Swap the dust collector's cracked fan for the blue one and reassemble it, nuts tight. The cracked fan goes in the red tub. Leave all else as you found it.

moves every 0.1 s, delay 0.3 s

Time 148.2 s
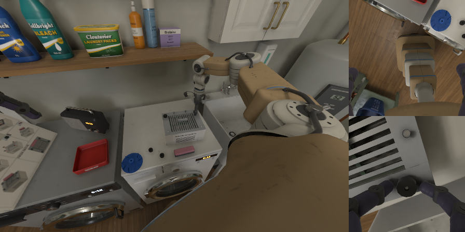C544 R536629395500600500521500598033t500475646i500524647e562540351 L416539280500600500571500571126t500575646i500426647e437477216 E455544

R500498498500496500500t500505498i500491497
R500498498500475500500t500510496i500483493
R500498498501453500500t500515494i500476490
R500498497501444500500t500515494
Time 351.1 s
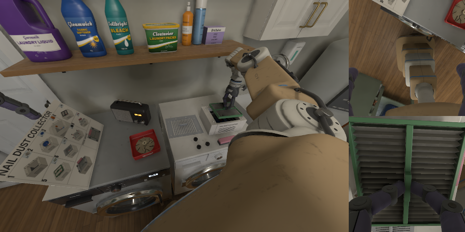C544 R584620395496599489519490402001t500491646i500509646e570537349 L415539280500600500571500571126t500575646i500426647e437477217 E455544

R500503496
R499502498
hold
R500499498
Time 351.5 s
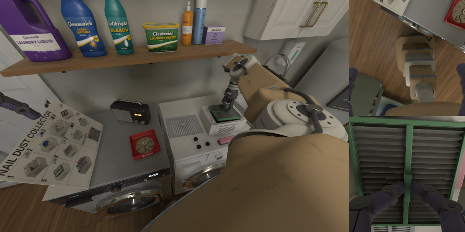C544 R584624395496599489519490402001t500491646i500509646e566544350 L416539280500600500571500571126t500575646i500426647e437477216 E455544

hold
R500498497
hold
hold
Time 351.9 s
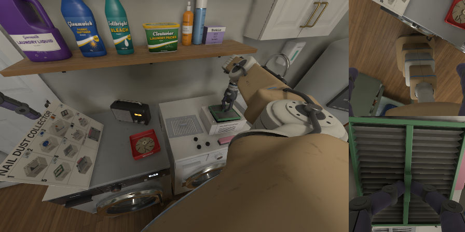C544 R584625395496599489519490402001t500491646i500509646e566545350 L416539280500600500571500571126t500575646i500426647e437477217 E455544

hold
hold
R499498496
R499498495
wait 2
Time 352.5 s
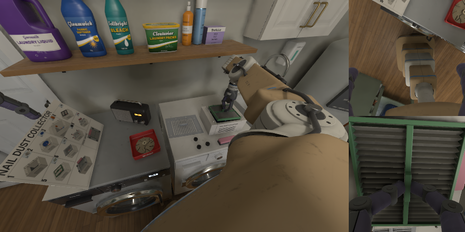C544 R584625395496599489519490402001t500491646i500509646e566545350 L416539280500600500571500571126t500575646i500426647e437477217 E455544

hold
R500498497501500499500
R501499498
R501499498501500499500
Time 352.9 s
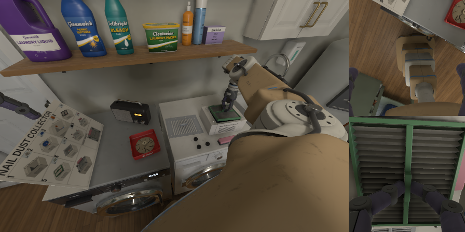C544 R584625395496599489519490402001t500491646i500509646e566545350 L416539280500600500571500571126t500575646i500426647e437477217 E455544

R500500497502500499500
R500502496503501499500e507499498
R499502496503501498500t500520490i500469481e513495497
R499502495502500498500e518493495
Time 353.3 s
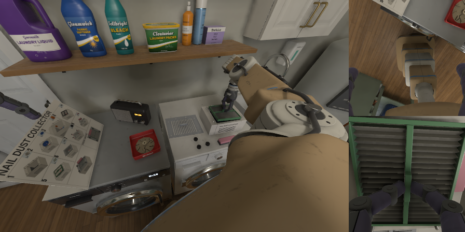C544 R585626395497599490519491402001t500492645i500510646e566545350 L416539280500600500571500571126t500575646i500426647e437477217 E455544

R499502496502499498500
R499502496502500499500
R498501495
R498500495
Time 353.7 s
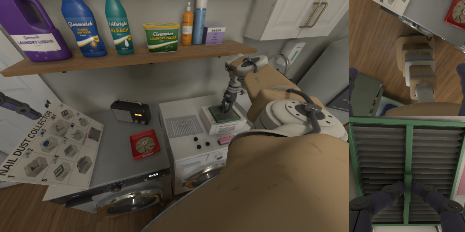C544 R585627395499600493518494402001t500492646i500510646e572543349 L416539280500600500571500571126t500575646i500426647e437477217 E455544

hold
hold
hold
R500503497
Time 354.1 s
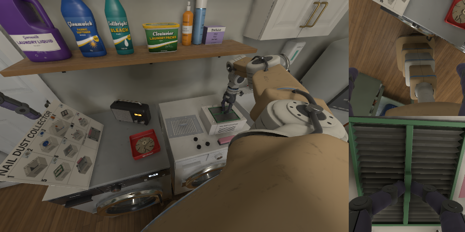C544 R584629394500600495518495402001t500492646i500510646e577542347 L415539280500600500571500571126t500575646i500426647e437477217 E455544

R500508496
R499510496
R499508497
R500504497
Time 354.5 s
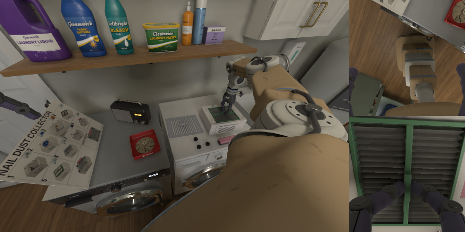C544 R584630394500600495518495402001t500492646i500510646e577542347 L415539280500600500571500571126t500575646i500426647e437477217 E455544

hold
hold
hold
hold
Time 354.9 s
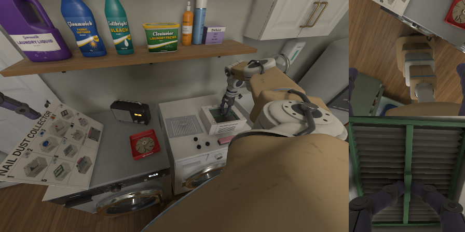C544 R584634394500600495518495402001t500492646i500510646e576544347 L415539280500600500571500571126t500575646i500426647e437477217 E455544

R499498497t500511495i500483492
Rt500499500i500499500
Rt500498500i500502500
Rt500496500i500504500
Rt500490499i500510499
Rt500487499i500512499
Rt500491500i500509500
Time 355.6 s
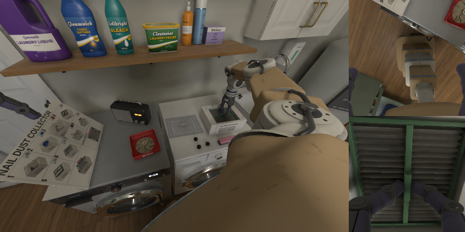C544 R584634394500600495518495402006t500489646i500512647e576544347 L415539280500600500571500571126t500575646i500426647e437477217 E455544

Ri500504500
hold
hold
hold
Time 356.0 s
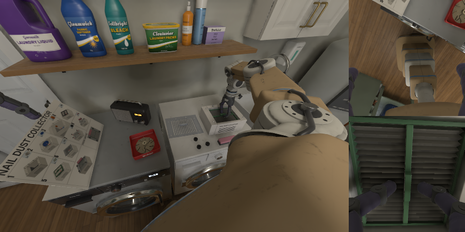C544 R584634394500600495518495402028t500477646i500522646e576544347 L416539280500600500571500571126t500575646i500426647e437477217 E455544

hold
R500492497
R500482497
R499473497
R499470496
R489472495
R471477494501500500500
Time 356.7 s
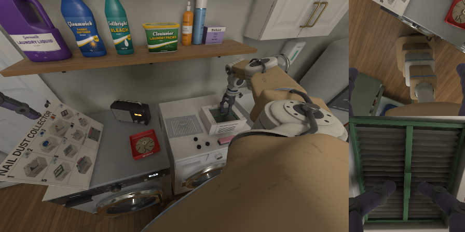C544 R584631394500600495518495402028t500477646i500522646e577543347 L416539280500600500571500571126t500575646i500426647e437477217 E455544

R455484494
R447493494501499500500e492491503
R445501494
R445506493501500500500
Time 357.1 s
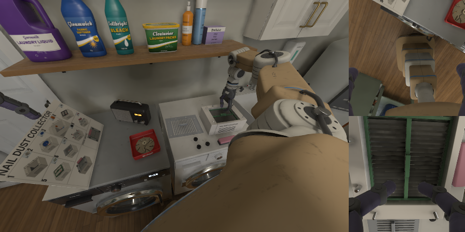C544 R578620394500600496518496402028t500477646i500522646e580537345 L415539280500600500571500571126t500575646i500426647e437477217 E455544

R445512494
R447516494501500501500
R448520495
R452524495501500501500
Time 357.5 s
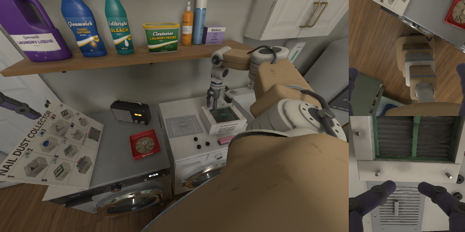C544 R555620392501600498519498402028t500477646i500522646e575535348 L415539280500600500571500571126t500575646i500426647e437477217 E455544

R456530495
R459535495501500501500
R467534496
R478528497
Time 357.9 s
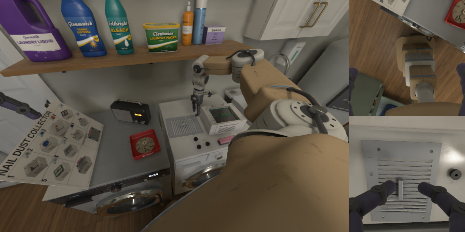C544 R533629391501600499519499402028t500477646i500522646e561539351 L416539280500600500571500571126t500575646i500426647e437477217 E455544

R489518498
R496507498
hold
hold
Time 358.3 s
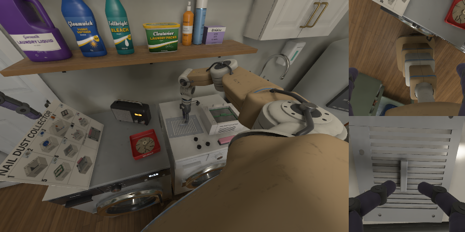C544 R519644390501600499519499402028t500477646i500522646e547548352 L416539280500600500571500571126t500575646i500426647e438477217 E455544

R500498498501500500500
hold
hold
R501507499501499500500
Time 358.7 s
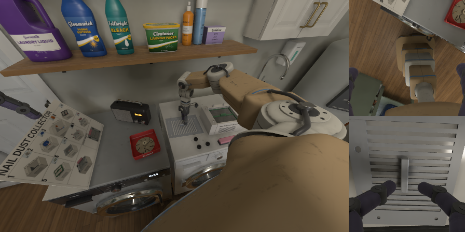C544 R518647390500600499519499402028t500477646i500522646e546549352 L416539280500600500571500571126t500575646i500426647e437477217 E455544

R501516500
R501519500
R500515499
R500508498
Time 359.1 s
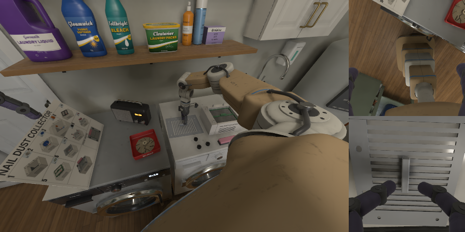C544 R518648390500600500519500402028t500477646i500522646e545550352 L416539280500600500571500571126t500575646i500426647e437477217 E455544

R501501497
hold
hold
hold
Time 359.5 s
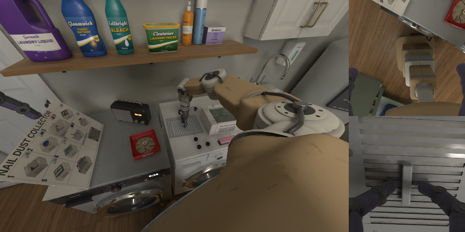C544 R518655391500600500520500402028t500477646i500522646e542555350 L416539280500600500571500571126t500575646i500426647e438477217 E455544

hold
R501498498
R501498499
hold
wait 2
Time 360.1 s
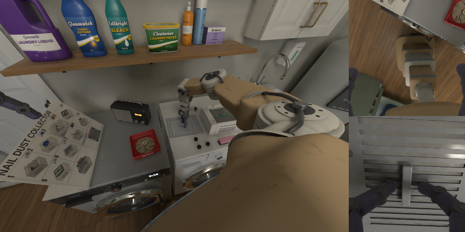C544 R518655391500600501520501402028t500477646i500522646e542555350 L416539280500600500571500571126t500575646i500426647e437477217 E455544

Rt500505500i500496500
hold
Ri500496500
Rt500505500i500496500
Rt500505500i500496500
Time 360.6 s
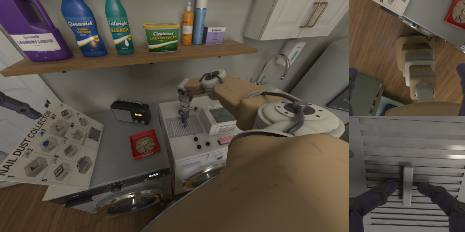C544 R518655391500600501520501402025t500480646i500521646e542555350 L416539280500600500571500571126t500575646i500426647e438477217 E455544

Ri500496500
Rt500505500i500496500
Rt500505500i500496500
Rt500500501i500496500
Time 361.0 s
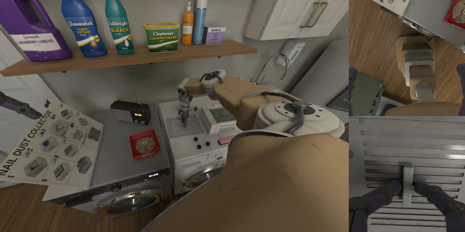C544 R518655391500600501520501402014t500486646i500516646e542555350 L416539280500600500571500571126t500575646i500426647e438477217 E455544

Rt500505498i500493498
Rt500517491i500476488
Rt500528483i500463476
Rt500530481i500460471
Ri500460472
hold
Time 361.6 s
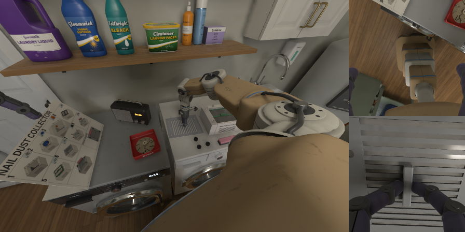C544 R518655391500600501520501402007t500489646i500512646e542555350 L416539280500600500571500571126t500575646i500426647e438477217 E455544

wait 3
R501496497
hold
hold
R500497498
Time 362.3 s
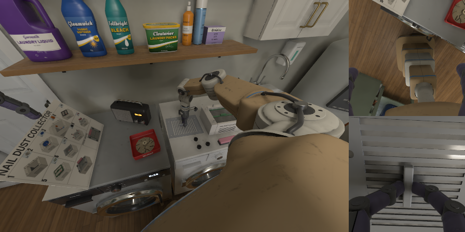C544 R518656391500600501520501402005t500490645i500512646e542555350 L416539280500600500571500571126t500575646i500426647e437477216 E455544

hold
R500496498
R501491498
R501484496
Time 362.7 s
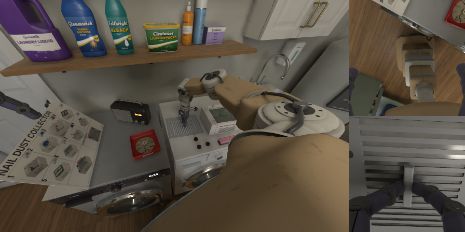C544 R518655391500600501520501402005t500490645i500512646e542555350 L416539280500600500571500571126t500575646i500426647e437477216 E455544

R502472491
R504460486
R506453483
R507451482499500500500
